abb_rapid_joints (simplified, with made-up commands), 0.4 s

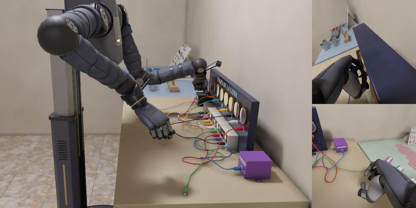R joints 17 89 -72 141 -5 -62 136, 335 -328 138, 22 27 -94, 77 -64 -1, 10, tips 17 29 106, 17 65 108, 6 43 74, -10 40 66, -21 39 59. L joints 17 10 -4 93 -30 -101 100, 535 377 105, 29 6 -95, 18 -98 -1, 0, tips 18 -36 106, 19 -57 108, 7 -45 62, -10 -43 56, -22 -42 51. Torso joints 826. Base. Camera 375 -1306 558, -6 95 -30, 100 8 2
T_ROB_R: MoveAbsJ [17.4,89.3,-71.9,141.1,-5.1,-61.9,136.1], v10, fine, tool0;
T_ROB_R: g_MoveTo 9.7;
T_ROB_R: Set_thumb [17.1,29.4,106.1];
T_ROB_R: Set_index [17.5,65.1,108.0];
T_ROB_R: Set_middle [6.4,43.2,74.1];
T_ROB_R: Set_ring [-9.6,40.2,66.0];
T_ROB_R: Set_little [-21.1,39.5,59.5];
T_ROB_L: MoveAbsJ [17.1,10.2,-4.1,93.3,-29.6,-100.6,99.7], v10, fine, tool0;
T_ROB_L: g_MoveTo 0.1;
T_ROB_L: Set_thumb [17.8,-35.8,105.7];
T_ROB_L: Set_index [18.8,-56.9,107.8];
T_ROB_L: Set_middle [6.6,-44.9,62.3];
T_ROB_L: Set_ring [-10.1,-42.5,55.9];
T_ROB_L: Set_little [-21.8,-41.5,51.1];
Set_torso [825.6];
Set_base [0.0,0.0,0.0];

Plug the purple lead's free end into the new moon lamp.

T_ROB_R: MoveAbsJ [17.5,89.1,-71.7,140.9,-4.7,-61.9,135.7], v10, fine, tool0;
T_ROB_R: g_MoveTo 9.6;
T_ROB_R: Set_thumb [16.4,29.5,106.2];
T_ROB_R: Set_index [17.3,65.3,108.6];
T_ROB_R: Set_middle [6.4,43.3,74.3];
T_ROB_R: Set_ring [-9.7,40.2,65.8];
T_ROB_R: Set_little [-21.3,39.5,59.0];
T_ROB_L: MoveAbsJ [21.2,8.5,-3.8,87.4,-31.8,-101.8,103.0], v60, fine, tool0;
T_ROB_L: g_MoveTo 0.0;
T_ROB_L: Set_thumb [21.6,-58.1,90.5];
T_ROB_L: Set_index [23.5,-34.2,90.4];
T_ROB_L: Set_middle [6.6,-44.9,62.2];
T_ROB_L: Set_ring [-10.2,-42.8,55.6];
T_ROB_L: Set_little [-21.3,-41.1,51.6];
Set_base [-0.1,0.0,0.0];
